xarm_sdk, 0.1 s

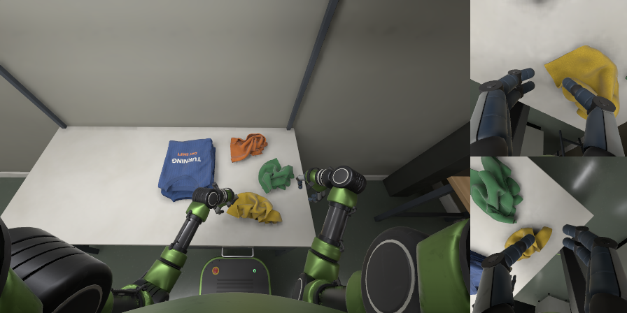R 410 -299 1040, 0 0 -100, -76 -65 0, 44, tips 0 -31 145, 12 30 147, -12 30 147. L 397 41 896, 2 -3 -100, 52 -86 4, 43, tips 0 31 146, 12 -30 146, -12 -29 146. Base. Head 0 57. Camera 102 0 1795, 54 0 -84, 0 -100 0
right.set_servo_cartesian([410.1, -298.6, 1039.9, 179.9, -0.1, -49.8])
right.set_gripper_position(293)
right.move_thumb(0.0, -30.8, 145.4)
right.move_index(11.5, 29.9, 146.7)
right.move_middle(-11.5, 29.7, 146.8)
left.set_servo_cartesian([396.8, 41.0, 896.1, 177.7, -0.1, 31.1])
left.set_gripper_position(292)
left.move_thumb(0.0, 30.7, 145.5)
left.move_index(11.5, -30.0, 146.2)
left.move_middle(-11.5, -29.3, 146.3)
base.move(0.0, 0.0, 0.0)
head.move(0.0, 57.3)

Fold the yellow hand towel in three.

right.set_servo_cartesian([410.0, -298.7, 1039.8, 179.9, -0.1, -49.8])
right.move_thumb(0.0, -31.2, 145.4)
right.move_index(11.5, 29.5, 146.2)
right.move_middle(-11.5, 29.8, 146.8)
left.set_servo_cartesian([402.9, 26.6, 858.5, 177.2, 0.0, 31.4])
left.set_gripper_position(295)
left.move_thumb(0.0, 30.9, 145.3)
left.move_index(11.5, -29.5, 146.1)
left.move_middle(-11.5, -29.6, 146.3)
base.move(0.1, 0.2, 0.0)
